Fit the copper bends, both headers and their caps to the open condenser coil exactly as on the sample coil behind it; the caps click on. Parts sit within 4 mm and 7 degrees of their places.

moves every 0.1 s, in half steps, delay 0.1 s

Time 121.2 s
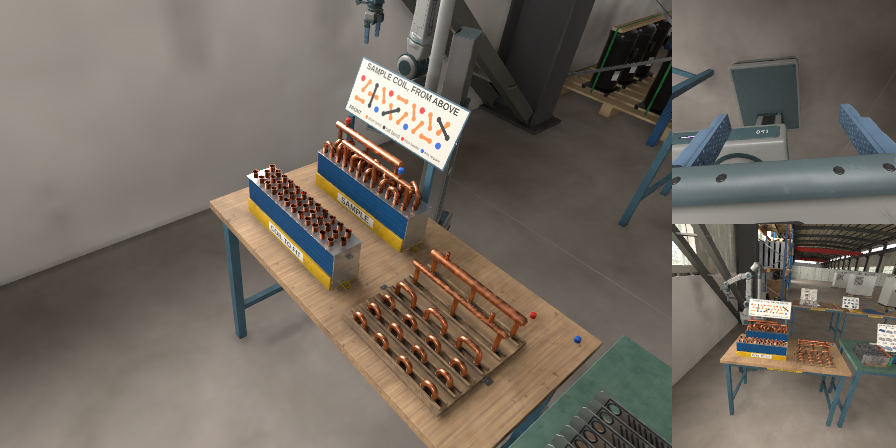C540 R548698831500600500544500590110e598607766

B571505554
B569504553
B566504549
B562503546
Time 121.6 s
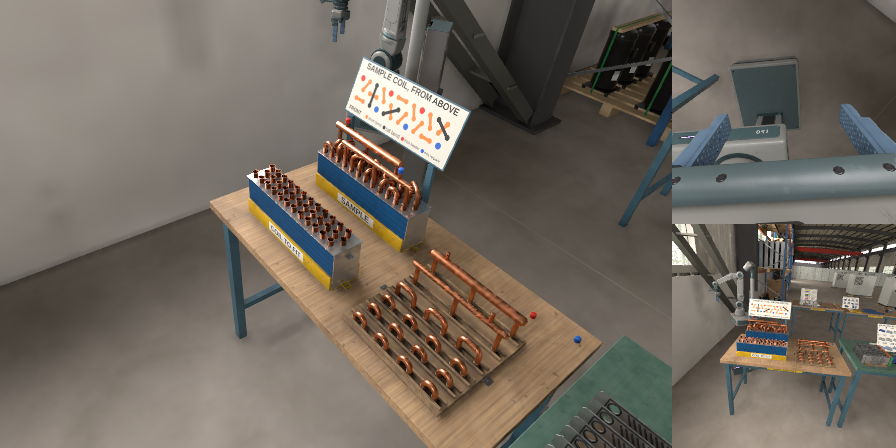C540 R509698830500600500528500596110e570607775

B559503545
B556502541
B552502538
B548501534
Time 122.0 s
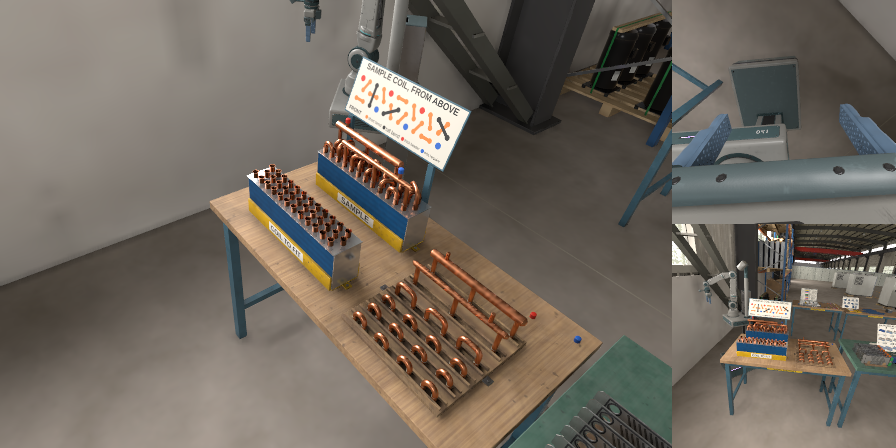C540 R478698825500600500514500599110e546607779

B544501532
B539501529
B534501526
R503500501 B530500521
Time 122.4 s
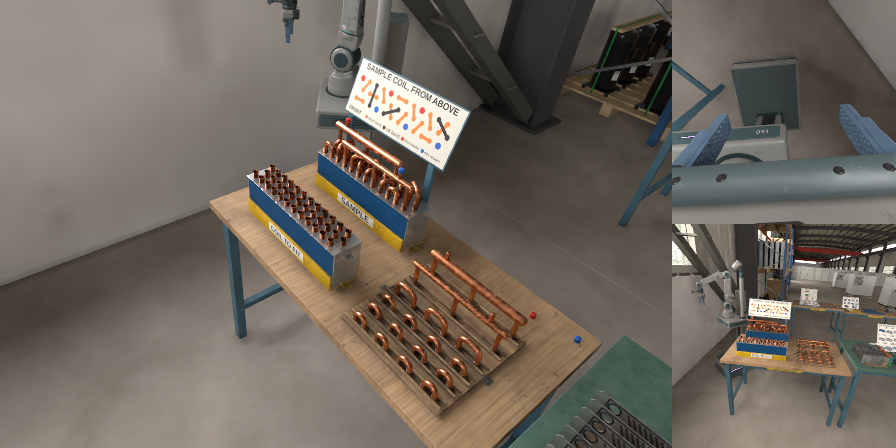C540 R454699818500600500503500600110e527607780

B525500517
B520500514
B515500512
B510500508
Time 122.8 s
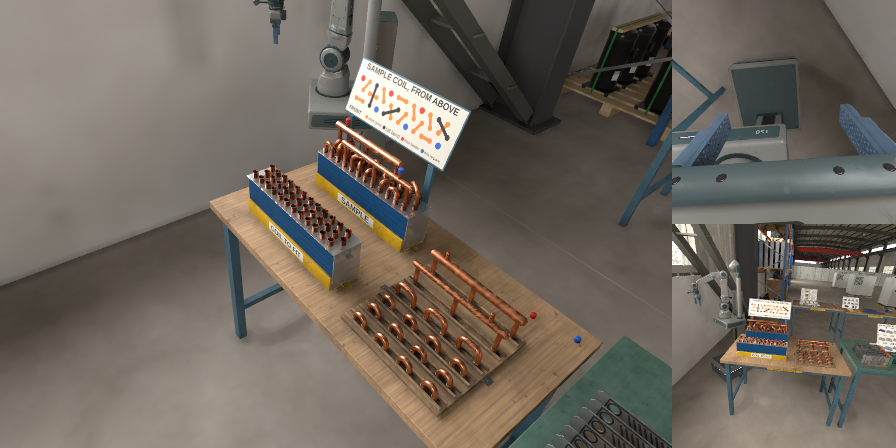C540 R442699814500600500497500600110e516607780

B505500504
hold
hold
hold
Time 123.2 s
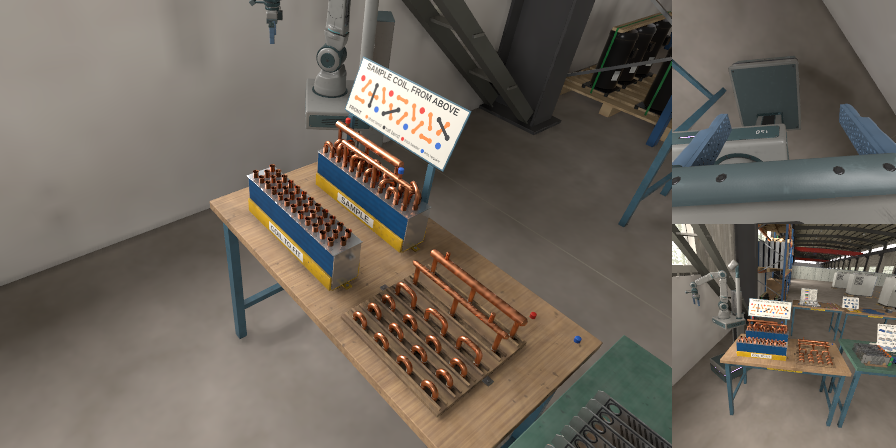C540 R439699813500600500496500600110e513607779

hold
B500500500
B502500501
B506500503
